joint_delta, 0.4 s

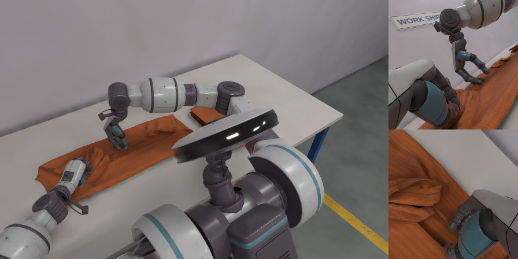R joints 121 26 -82 93 78 -91 54, 739 26 841, -46 -11 -88, 86 20 -47, 29, tips 21 33 153, 30 83 155, 6 83 154. L joints 75 78 -56 127 10 -8 63, 680 208 846, 51 -44 -74, -57 48 -67, 0, tips 22 -55 149, 30 -67 153, 6 -67 153. Torso joints 279. Base. Camera -195 379 1792, 59 -47 -66, -59 -80 4

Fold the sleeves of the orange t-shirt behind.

R500469502481498498498499t500500500i500500500m500500500 L501500500500500500500500t502486494i499513495m501504498 B500500500
